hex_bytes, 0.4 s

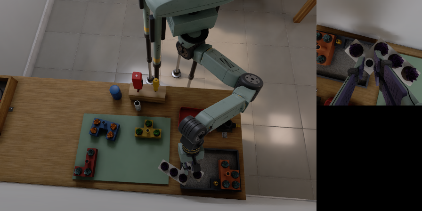R 130 891 60, 7 91 -42, -98 0 -17, 18. Base. Camera 1085, 1 94 34, 100 -1 0

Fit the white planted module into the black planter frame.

8E142D938A4780434AFFF800800800
